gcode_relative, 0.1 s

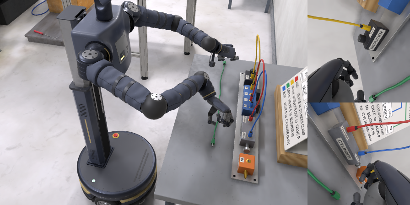R 613 -183 83, 3 -56 -82, 100 -5 7, 15, tips 17 26 106, 17 69 108, 6 43 74, -10 40 66, -21 39 60. L 596 338 80, 0 57 -82, -99 -14 -10, 15, tips 17 -26 106, 17 -69 108, 6 -44 74, -10 -40 66, -22 -39 59. Base. Camera 596 -1118 1057, -21 71 -68, 96 27 -1

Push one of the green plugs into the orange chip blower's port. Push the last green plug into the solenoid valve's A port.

T1 G91 G1 X-3.2 Y-4.2 Z-4.6 A-3.4 B0.9 C0.4 S15.4
T2 G91 G1 X-3.4 Y13.2 Z-3.2 A3.6 B1.7 C-1.3 S15.5
